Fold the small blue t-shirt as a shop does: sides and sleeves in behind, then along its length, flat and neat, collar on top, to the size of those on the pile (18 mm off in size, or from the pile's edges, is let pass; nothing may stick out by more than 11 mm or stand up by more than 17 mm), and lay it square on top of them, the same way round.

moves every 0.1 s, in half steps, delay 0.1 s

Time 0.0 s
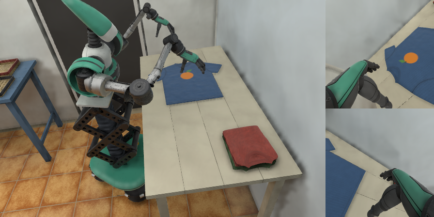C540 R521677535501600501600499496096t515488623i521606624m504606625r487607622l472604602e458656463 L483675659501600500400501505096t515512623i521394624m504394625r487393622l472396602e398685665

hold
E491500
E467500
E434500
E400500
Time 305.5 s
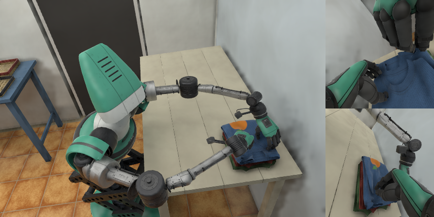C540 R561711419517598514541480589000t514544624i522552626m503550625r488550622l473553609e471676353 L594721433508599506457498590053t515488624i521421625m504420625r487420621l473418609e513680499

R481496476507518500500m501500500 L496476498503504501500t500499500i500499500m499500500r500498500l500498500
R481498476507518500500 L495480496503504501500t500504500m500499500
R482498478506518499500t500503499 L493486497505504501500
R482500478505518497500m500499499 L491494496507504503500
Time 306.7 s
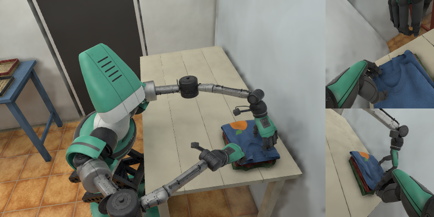C540 R550712404528595517573468560000t514543623i522551625m504550625r488550622l473553609e450668332 L587715430505598518468485594051t515486624i521420625m504421625r487420622l472419609e513676493

R483502480506518499500 L480500494507506503500
R484506482504518500500 L481500493507506503500
R485506483504518500500 L481500493507506503500
R486504485504516500500t500502499i500499499 L484500493505506504500
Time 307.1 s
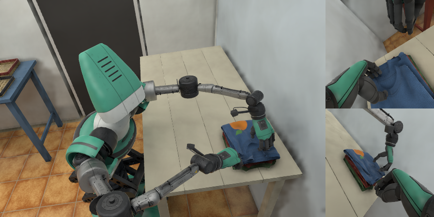C540 R547712400531594517579465550000t514543624i522551626m504550625r488550622l473553609e447665330 L583715429504598522472480594051t515486624i521420625m504421625r487420622l472419609e513676493

R487504487504514500500 L485504495504504502500e500492500
R492504491502510499500e489500493 L485510495504504502500
R495502496502506499500e492500495 L488516496505502501500
R497500499e496500498 L489520497
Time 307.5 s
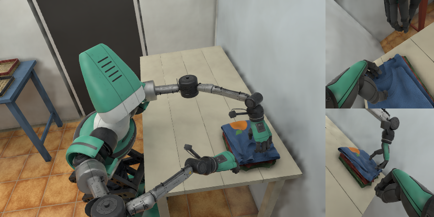C540 R545713398533593516583463541000t513542624i522549625m504549625r488550622l473553609e443666327 L580716428503597525476476594051t515486624i521420625m504421625r487420622l472419609e513675492

L492520498503502501500
L496514500
L497508499
hold
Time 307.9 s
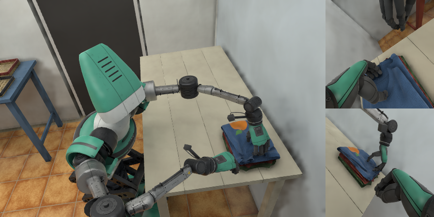C540 R545713398534593516584463540000t513541624i522549625m504549625r488550622l473553609e443666327 L579720428502596527478474594051t515486624i521420625m504421625r487420622l472419609e513676492

Ri500502500
hold
Rt500503499
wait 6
Ri501502501
hold
Rt500502499
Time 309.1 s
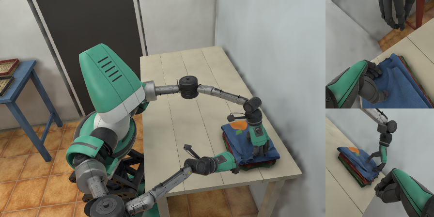C540 R545713397534593516584463540000t513541624i522549625m504549625r488550622l473553609e443666327 L578721428502596527478474594051t515486624i521420625m504421625r487420622l472419609e513676493

Rt500502499i500501500
hold
Rt499503499i500500499
hold
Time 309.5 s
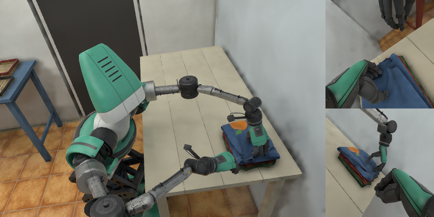C540 R545713397534593516584463540000t513542623i522549625m504549625r488550622l473553609e443666327 L578721428502596527478474594051t515486624i521420625m504421625r487420622l472419609e513676493

Rt500503499 L500502500
L500504500
L500508500
L500510500
L500510500
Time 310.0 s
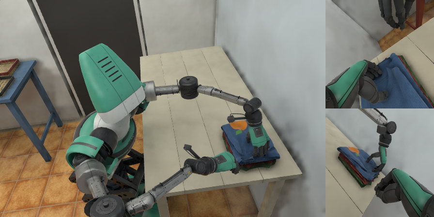C540 R545713397534593516584463540000t513542623i522549625m504549625r488550622l473553609e443666327 L579722427502596527478474594051t515486624i521420625m504421625r487420622l472419609e513677493

L500508500
L499504503
L500504507
L499502510
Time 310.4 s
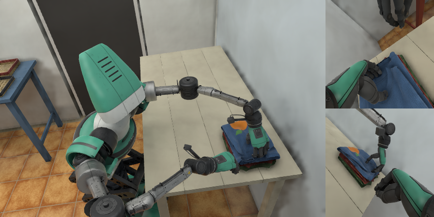C540 R545713397534593516584463540000t513542623i522549625m504549625r488550622l473553609e443666327 L579724428502596527478474594051t515486624i521421625m504421625r487420622l472419609e513678493

L498502513
L498500513
L498500513i499501501
L497498511
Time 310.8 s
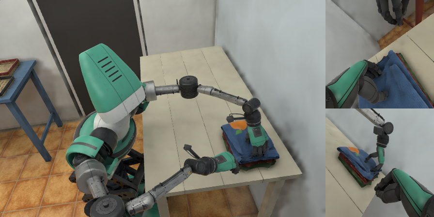C540 R545713397534593516584463540000t513542623i522549625m504549625r488550622l473553609e443666327 L578724430503596527478474594051t515486624i521420625m504420625r487420622l472419609e513678496

L497498511
Ri501502501 L497498511i500501500
L497498511
L496498509
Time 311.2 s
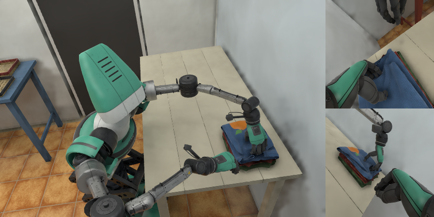C540 R545713397534593516584463540000t514542623i523550626m504550625r488550622l473553609e443666327 L578724433502596527478474594051t515486624i520421626m504420625r487420622l472419609e513678499

Rt499502499i500501500 L497498507
Li501501499
Rt499502499
Ri500501500 L501500502
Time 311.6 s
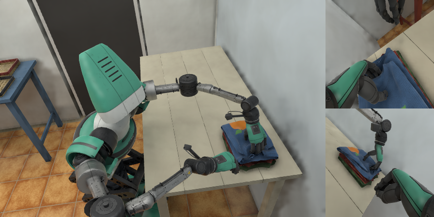C540 R545713397534593516584463540000t513542623i523549625m504550625r488550622l473553609e443666327 L578723433502596527478474594050t515486624i521421625m504420625r487420622l472419609e513678500

hold
hold
Li500499500
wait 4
Li500500501
hold
hold
hold
L499500498t500497500i500504499m500503500r500503500l500504500
L500500496t500495500i500506499m500505500r500505500l500505500
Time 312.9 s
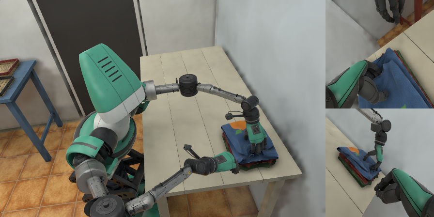C540 R545713397534593516584463540000t513542623i523549625m504550625r488550622l473553609e443666327 L578724433502596527478474594051t515486624i521420626m504420625r487420622l472419609e513678500

L501502495i500506500m500505500r500505500l500505500
L501502495t500496500i500504500m500505500r500505500l500505500
L500502493t500496500i500504500m500505500r500505500l500505500
L500502493i500505500m500505500r500505500l500505500
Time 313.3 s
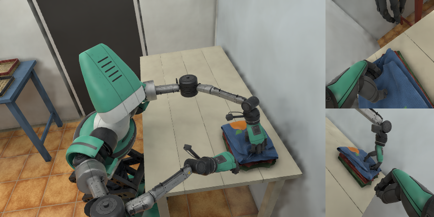C540 R545713397534593516584463540000t513542623i523549625m504550625r488550622l473553609e443666327 L578724432502596527477474594040t515482624i521427625m504426625r487426622l472425609e513678498

L500502493t500497500i500505500m500505500r500505500l500505500
L501502495t500496500i500505500m500505500r500505500l500505500
L501502495i500505500m500505500r500505500l500505500
L500502496t500496500i500505500m500505500r500505500l500505500
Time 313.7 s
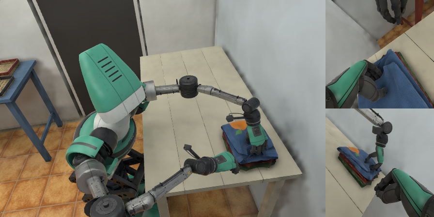C540 R545713397534593516584463540000t513542623i523549625m504550625r488550622l473553609e443666327 L578724431502596527478474594031t515478624i521432625m504432625r487432622l472431609e513679497

L500500496t500496500i500505500m500505500r500505500l500505500
L501500495t500496500i500505500m500505500r500505500l500505500
L500502493t500495500i500505500m500505500r500505500l500505500
L501502495t500495500i500505500m500505500r500505500l500505500
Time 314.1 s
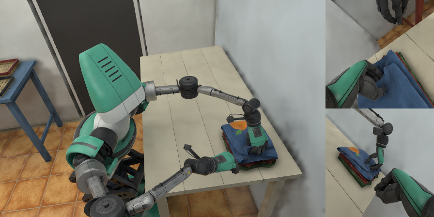C540 R545713398534593516584463540000t513542623i523549625m504550625r488550622l473553609e443666327 L579725430502596527478474594021t515474624i521438626m504439625r487438622l472438609e513679495

L501502497t500495500i500506500m500505500r500505500l501505500
Ri500502500 Lt500495500i500506500m500505500r500505500l501505500
Lt500494500i500506500m500505500r500505500l500505500
Lt500494500i500507499m500505500r500505500l500505500
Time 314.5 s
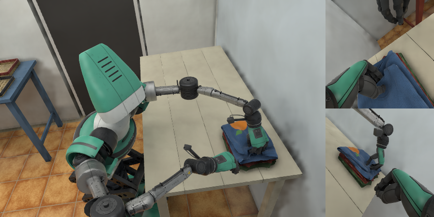C540 R545713397534593516584463540000t513542623i522549625m504550625r488550622l473553609e443666327 L579725429502596527478474594010t515469625i521445626m504445626r487445622l473444609e513679494

Lt500493500i500507499m500505500r500506500l500505500
Lt500493499i500506498m500506499r500506500l500504500
Lt500491499
Lt501489497i499504498m500502498
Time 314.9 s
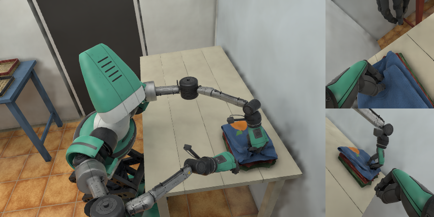C540 R545713397534593516584463540000t513542623i522549625m504550625r488550622l473553609e443666327 L579725429502596527478474594000t515467626i521451625m504451626r487452622l472450609e513679494

Lt502476492i498510496m500505497
Lt504465485i498516493m501508496
Lt505463483i498519491m501509496
hold
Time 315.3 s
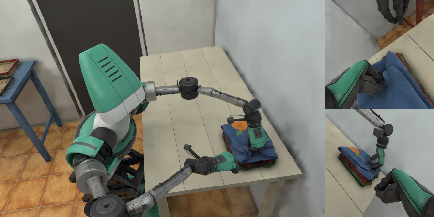C540 R545713397534593516584463540000t513542623i522549625m504550625r488550622l473553609e443666327 L579725429502596527478474594000t514465626i520451625m505452625r487453622l472451609e513679494

hold
hold
hold
hold
hold
Rt499502499
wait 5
L500496500
L499492498
L499486498497500499500
L501484497495500499500
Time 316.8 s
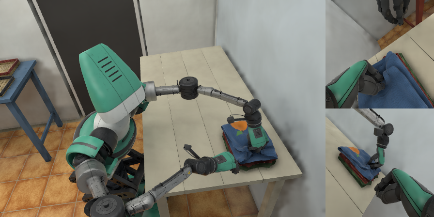C540 R545713398534593516584463540000t513541623i522549625m504550625r488550622l473553609e443666327 L579724429502596527478474594000t514465625i521451625m505452625r487454622l472451609e513679494

L501486497495500499500
L500488496496500498500
L500488493496500498500
L502488492495500499500
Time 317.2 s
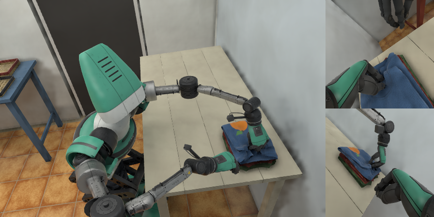C540 R545713398534593516584463540000t513541623i522549625m504550625r488550622l473553609e443666327 L579722428503597524477477595000t514465625i521450625m505452625r487454622l472451609e513678495

L503490489495500499500
L502494487495500499500
L500496488
L500498493497500499500
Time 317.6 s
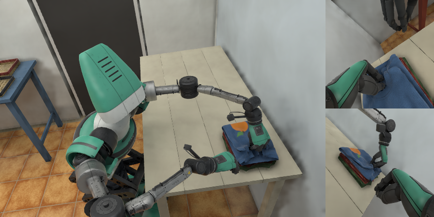C540 R545713398534593516584463540000t513541623i522549625m504550625r488550622l473553609e443666327 L579720426504598520477481596000t514465625i521450625m505452625r487454622l472451609e513678495

hold
L499498498
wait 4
Rt500503499
hold
L500500500i497519491m500508495r500499500
L500502500t503477490i499508496m499499498r499492501l498493501
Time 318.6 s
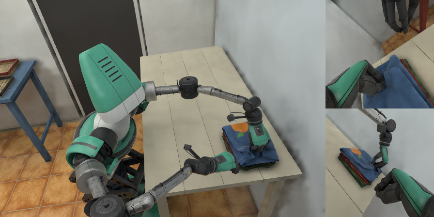C540 R545713398534593516584463540000t513541623i522549625m504550625r488550622l473553609e443666327 L580720425505598519477482596000t514464625i521450625m505452625r487454622l472451609e513678494

L500504500t501503498i500487501m499484500r499480502l497480502
L499506498497500499500t500522500i500472500m499472502r499471501l500469500
L499508498t501529501i499469500m500471501r500474500l502475499
L500506500t500522500i499482499m500483499r501486498
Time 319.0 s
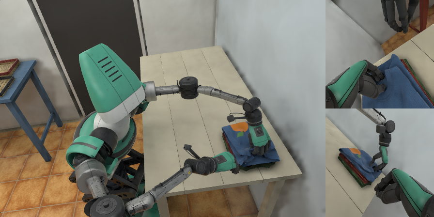C540 R545713397534593516584463540000t513541623i522549625m504550625r488550622l473553609e443666327 L580721424505598518477483596028t515474625i522431626m504431627r486429624l470426611e513679495

L500504500497500499500t500508500i499494499m500493499r501493498l501494499
L501500497
L501500497497500499500t500499500m500499500
L500498496
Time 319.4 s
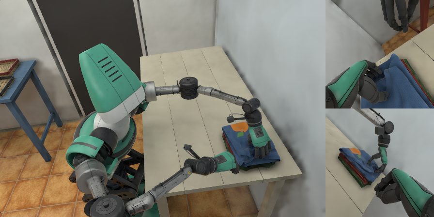C540 R545713398534593516584463540000t513541623i522549625m504550625r488550622l473553609e443666327 L580722424505598517477485596054t515488625i521419625m504419626r487418621l472416609e513680495

L500500496497500499500
L500498493
L500498493497500499500
L500498493497500499500
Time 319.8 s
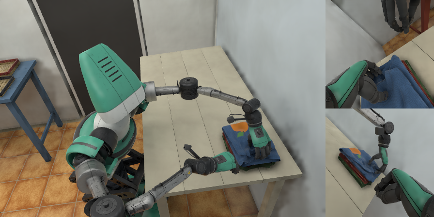C540 R545713398534593516584463540000t513541623i522549625m504550625r488550622l473553609e443666327 L580722423505599515477486596053t515487624i521419625m504419625r487418621l472416609e513680495

L500500493497500499500
L500500493497500499500
L501500490
hold
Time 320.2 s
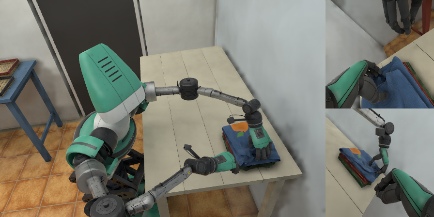C540 R545713397534593516584463540000t513541623i522549625m504550625r488550622l473553609e443666327 L580722421506599513477489597053t515487624i521419625m504419625r487418621l472416609e513680494

L500498493497500499500
L501494497
L499490498496500500500
L498482501493500500500
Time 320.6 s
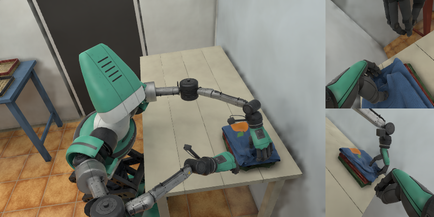C540 R545713397534593516584463540000t513541623i522549625m504550625r488550622l473553609e443666327 L580721420506599512477490597053t515487624i521419625m504419625r487418621l472416609e513680493

L498478501490502499500e500492516
L500476500490502499500
L501474502490500499500
L500474500490500499500
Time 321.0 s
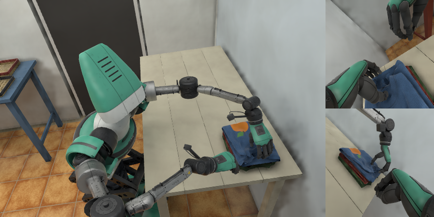C540 R545713398534593516584463540000t513541623i522549625m504550625r488550622l473553609e443665327 L580717420507600505478496597053t515487624i521419625m504419625r487418621l472416609e513679496

L500476500492502498500
L498482501493502500500
L498486501495500499500
hold
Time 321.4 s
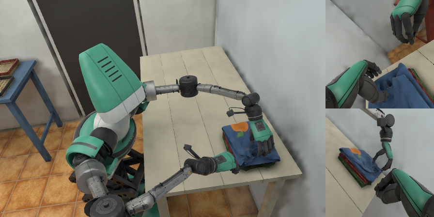C540 R545713397534593516584463540000t513541623i522549625m504550625r488550622l473553609e443666327 L580712420508600499478503598053t515487624i521419625m504419625r487418621l472416609e513679499

L500496500
hold
hold
L499500503t500497500i500503500m500503500r500503500l500502500
L502500508t500495500i500505500m500505500r500505500l500508500
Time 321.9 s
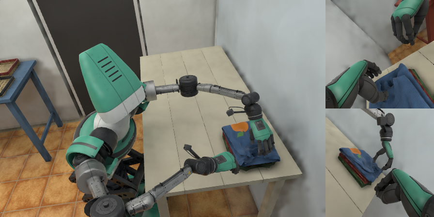C540 R545713397534593516584463540000t513541623i522549625m504550625r488550622l473553609e443665327 L580712420508600499478503598052t515487624i521420625m504420625r487419621l472417609e513679499

L504502514501502502500t500495500i500505500m500505500r500505500l500504500
L507504519t500496500i500505500m500505500r500505500l500504500
L507508519503502501500t500496500i500505500m500505500r500505500l500504500
L507510519t500496500
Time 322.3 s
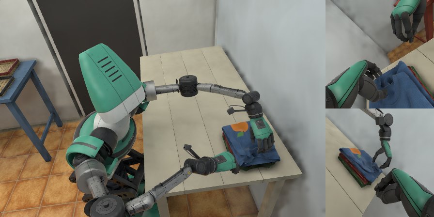C540 R545713398534593516584463540000t513541623i522549625m504550625r488550622l473553609e443665327 L582713423507600500479502598040t515481625i521427625m504427625r487426621l472424609e513679500

L505512516503502501500m500501500
L506514513503500501500t500488498i500506499m500503499
L502516508503500501500t500499500i501500500m500501500
L501520506i500499500m500499500
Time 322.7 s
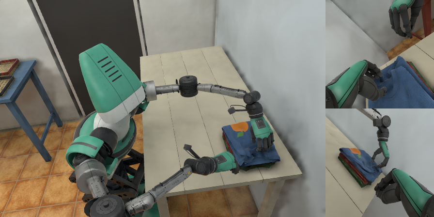C540 R545713398534593516584463540000t513541623i522549625m504550625r488550622l473553609e443665327 L583715426507600501480500598029t515474624i521431625m504429625r487427621l472426609e513680500

L500522504m500499501
Rt500503499 L502522503m500499500
L501518502
L500514500
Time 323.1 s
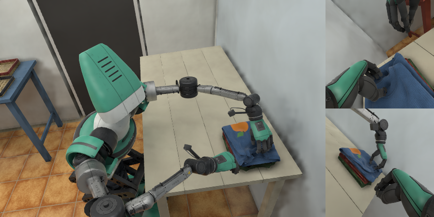C540 R545713398534593516584463540000t513542623i522549625m504550625r488550622l473553609e443666327 L583720427507600502480500598034t515478624i521429625m504428625r487428621l472426609e513682501

hold
Ri500501500
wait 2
L500502500
L500504500
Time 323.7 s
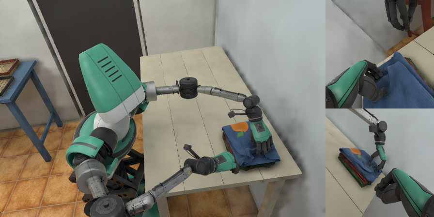C540 R545713397534593516584463540000t513541623i522549625m504550625r488550622l473553609e443665327 L583721426507600502480500598034t515478624i521429625m504428625r487428621l472426609e513683501

L500506500
L500506500
hold
hold
